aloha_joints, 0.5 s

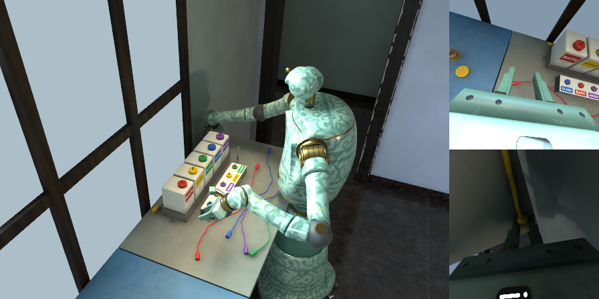R joints 43 39 -30 51 48 -95 -34, 500 -571 20, -2 -47 -88, 89 -42 20, 19. L joints -5 73 10 127 78 -62 36, 471 366 264, 70 -22 -68, -30 -96 0, 38. Torso joints 361. Base. Camera 350 1441 1346, 3 -81 -58, -100 -5 1
[-0.090, 1.270, 0.168, 2.214, 1.357, -1.083, 0.628, 0.35, 0.745, 0.676, -0.518, 0.891, 0.842, -1.666, -0.586, 0.17, 0.361, 0.000, 0.000, 0.000]

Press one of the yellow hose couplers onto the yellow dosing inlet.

[-0.089, 1.270, 0.167, 2.214, 1.357, -1.083, 0.628, 0.35, 0.687, 0.742, -0.442, 1.104, 0.948, -1.873, -0.492, 0.00, 0.361, 0.000, 0.000, 0.000]
